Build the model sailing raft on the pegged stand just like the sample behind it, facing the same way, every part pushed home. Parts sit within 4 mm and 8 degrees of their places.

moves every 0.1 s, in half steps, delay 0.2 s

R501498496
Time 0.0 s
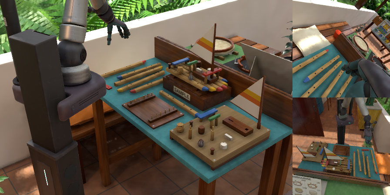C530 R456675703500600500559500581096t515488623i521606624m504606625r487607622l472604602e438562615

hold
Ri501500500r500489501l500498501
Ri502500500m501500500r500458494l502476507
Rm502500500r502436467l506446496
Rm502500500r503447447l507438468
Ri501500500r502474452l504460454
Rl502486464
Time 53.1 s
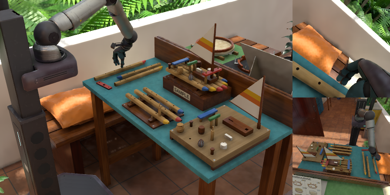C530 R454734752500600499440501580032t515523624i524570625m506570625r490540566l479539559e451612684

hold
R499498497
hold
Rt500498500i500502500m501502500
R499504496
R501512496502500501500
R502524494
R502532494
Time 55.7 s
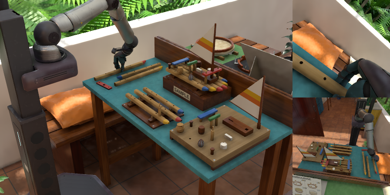C530 R455741751500600500440500580023t515527625i524564626m507566625r490540566l479539559e452618684

Rt502517496i499496498m499492498r500500497l500500497
Ri499494498
R499492497m500492497r500500497
R499482497t501514496r500500497l501501498
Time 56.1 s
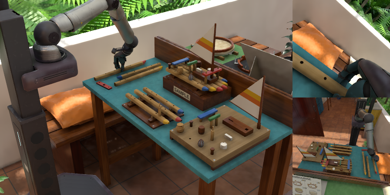C530 R455741751500600500440500580020t515530624i524565625m506565625r490540564l479540557e452618684

R499462496l501501498
R500436494r500500497l501501498
R502406482500506500500r500500497l500500498e491420471
R505380461500514500500
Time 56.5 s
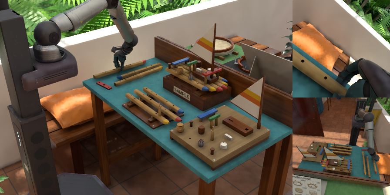C530 R455736751500600500440500580019t515530624i523565625m506564625r490540560l479540555e452614684

R508376429500526500500r500501497l500500498
R512388394500540500500
R515418361500552500500e508392374
R519450342500558500500r499501499l500501499e524420352
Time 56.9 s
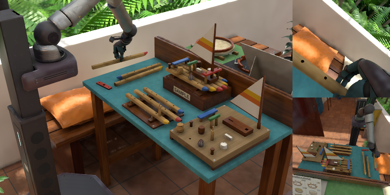C530 R456720744500600500447500585019t515530624i523565625m506564625r490541558l479540553e450600677

R523476330499562502500e540452332
R526490329499564502500e543478316
R528496340499560502500e539496315
R528498359498552499500e528510328
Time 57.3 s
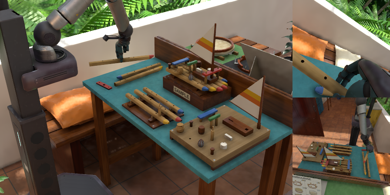C530 R459712720500600501478499598019t515530624i523565625m506564625r490542556l478541551e454585654

R526500378497544501500e504498379
R528500385497542501500
R538500373497548501500
R553500360500556500500
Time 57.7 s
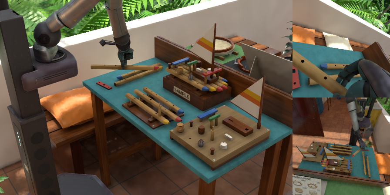C530 R464711697500600501508499600019t515530624i523565625m506564625r490542556l478541551e459585626

R568500348500562500500t500513496r500501499
R576498344501564498500
R581498346498564499500
R586498350498564499500
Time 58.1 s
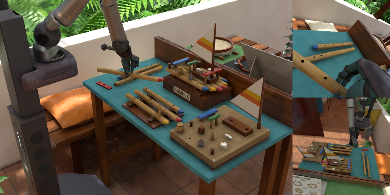C530 R475712672499600501542499591019t515530624i523565625m506564625r490542556l478542551e452578618

R592502352498564499500
R593510361500558500500
R585536377500546500500
R570558402500534500500
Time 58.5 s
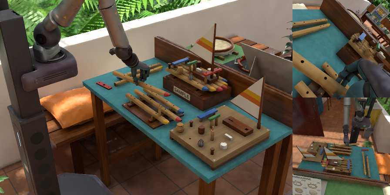C530 R488712651500600501568500573019t515530624i523565625m506564625r490543556l478542551e450577611

R546574436
R525574464499510497500
R507560486
R501542496
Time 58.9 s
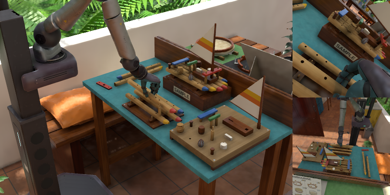C530 R499723635499600501581500559019t515530624i523565625m506564625r490543556l478542551e457587604

R498522499
R496510499
hold
hold
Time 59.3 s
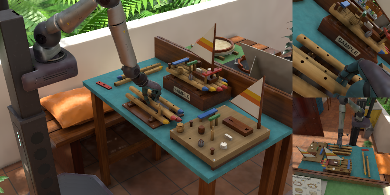C530 R500728634500600500581500559019t515530624i523565625m506564625r490543556l478542551e460591606

hold
hold
hold
R497498503
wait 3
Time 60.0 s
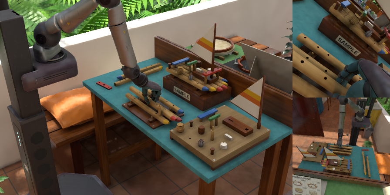C530 R500729634500600500581500559019t515530624i523565625m506564625r490543556l478542551e460592606

R497502501498498499500
R497504501496498499500
R497506501
R497504501496498499500
R496506499
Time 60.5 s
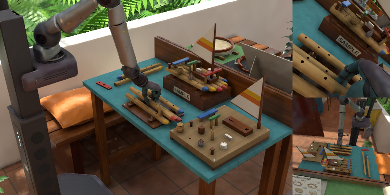C530 R500729635500600500581500559019t515530624i523565625m506564625r490543556l478542551e461592607

R496506499
R498510499t499513496i500494498
R498510499
hold
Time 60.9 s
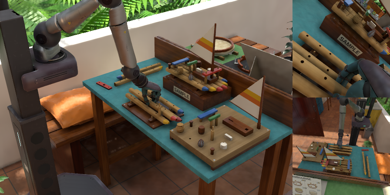C530 R499730635501600498580500560019t515530624i523565625m506564625r490543556l478542551e462593609

hold
R498504499
hold
hold
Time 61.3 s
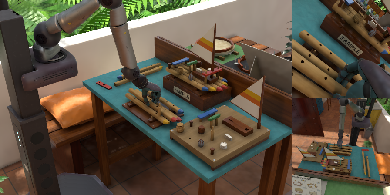C530 R499731635501600498580501560019t514530624i524565625m506564625r490543556l478542551e462593609

R498500499
R498496499
R498490499
R498486499
hold
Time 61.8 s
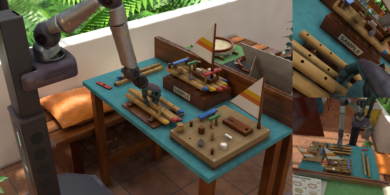C530 R499731635501600498580501560019t514530624i524564625m506564625r490543556l478542551e462593609

hold
R497496501
hold
hold
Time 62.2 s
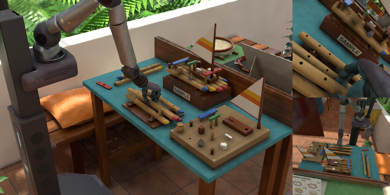C530 R500730635501600498580501560019t514530624i524564625m506565625r490543556l478542551e461592609

R496498501500506500500t501513497
R496498501499510497500
hold
R498500499
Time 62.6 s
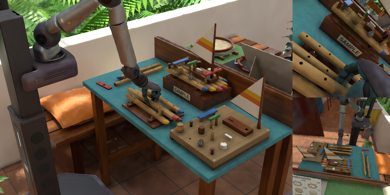C530 R500730635501600498580501559019t514530624i524564625m506564625r490543556l478542551e461592609

R500502500
R498506499
R498510499
R498512499t502514496
